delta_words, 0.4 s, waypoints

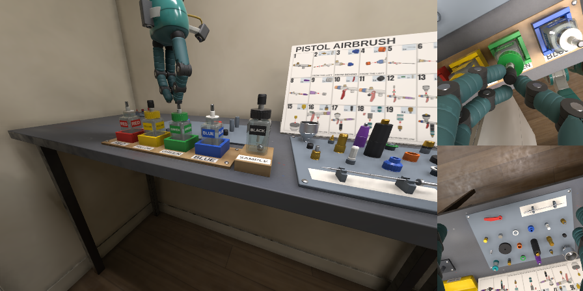R 245 -138 55, 0 100 0, -83 0 56, 126, tips 0 -75 146, 12 74 147, -12 74 147. L -86 4 303, -1 100 -1, 64 0 -77, 3, tips 0 12 145, 12 -12 147, -12 -4 146. Base. Head 34 20. Camera 121, 0 35 94, 100 0 0

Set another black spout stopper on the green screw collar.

L down 10 tipaway 0 close 3t500497499i500505498m500500500 B500500500
